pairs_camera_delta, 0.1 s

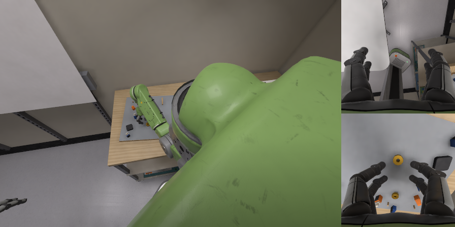R -161 39 854, -1 57 82, -95 24 -18, 53, tips 19 -34 147, 18 35 147, -18 34 147, -18 -34 147. L -581 391 437, 0 57 82, 5 -82 57, 126, tips 18 74 147, 18 -74 147, -18 -74 147, -18 74 147. Base. Head -56 55. Camera 785, 0 -57 -82

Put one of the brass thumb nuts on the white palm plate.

R: position x=+0 y=+12 z=+16 rotation rx=+0.5 ry=+0.4 rz=-0.3 grip=-19 thumb thumb_x=+0 thumb_y=+11 thumb_z=+0 index index_x=+0 index_y=-12 index_z=+0 middle middle_x=+0 middle_y=-11 middle_z=+0 ring ring_x=+0 ring_y=+12 ring_z=+0 | L: position x=+0 y=+0 z=+0 rotation rx=+0.0 ry=+0.0 rz=+0.0 | base forward=+0 left=+0 turn_left=+0.0
